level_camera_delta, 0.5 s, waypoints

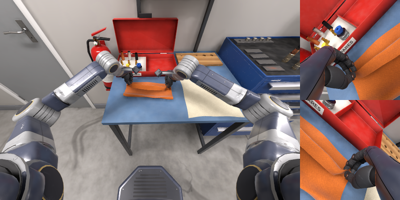R 110 460 461, 0 100 -1, -11 1 99, 0, tips 17 45 122, 24 57 125, 7 52 123, -10 43 56, -22 42 51. L -126 458 486, 0 100 0, -21 0 -98, 0, tips 16 -44 122, 24 -55 124, 6 -52 123, -11 -43 56, -22 -42 51. Base. Head 0 52. Camera 1340, 0 79 61, 100 0 0

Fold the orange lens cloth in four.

R500506504500500500500t500509495i498495498m499500499r500500501l500499502 L500507503t501490495i498505498m499502498r500500501l500500500 B500500500
